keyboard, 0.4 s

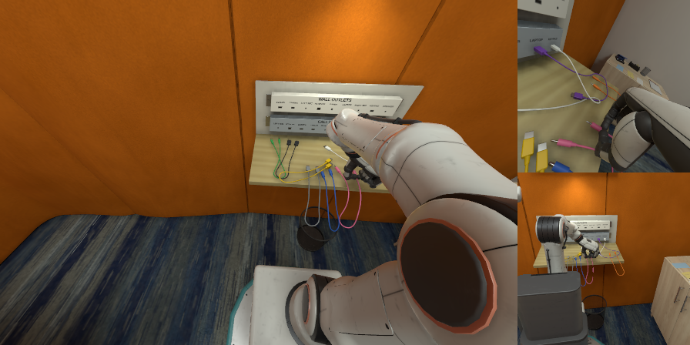R 379 516 429, 3 100 7, 100 -2 -8, 0, tips 24 55 155, 26 76 156, 9 64 89, -14 61 79, -31 60 72. Base. Camera 1418, 0 74 67, 100 0 0

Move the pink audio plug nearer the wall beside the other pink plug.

> d4 f15 w32 k1 j1 ring -1 1 0
